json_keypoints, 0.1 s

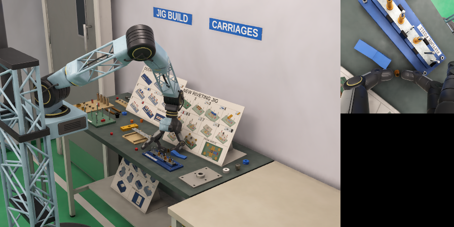R 540 -252 6, -21 -9 -97, -70 71 8, 17, tips 0 -21 158, 30 124 157, 0 19 160, -30 124 157. Base. Camera -753 -1840 1011, 59 72 -36, 77 -64 0
{"arm": {"points": [564.6, -240.6, 122.8, 552.6, -264.9, 4.5, 526.6, -238.5, 7.5], "thumb": [0.0, -21.3, 157.7], "index": [30.3, 124.4, 157.1], "middle": [0.0, 19.1, 159.9], "ring": [-30.3, 124.3, 157.2]}, "base": [0.0, 0.0, 0.000]}

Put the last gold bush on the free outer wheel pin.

{"arm": {"points": [564.7, -240.7, 123.7, 549.3, -261.7, 5.7, 530.0, -242.0, 8.0], "thumb": [0.0, -16.5, 157.7], "index": [30.3, 123.9, 157.7], "middle": [0.0, 14.4, 159.9], "ring": [-30.3, 124.0, 157.7]}, "base": [0.1, 0.0, 0.000]}
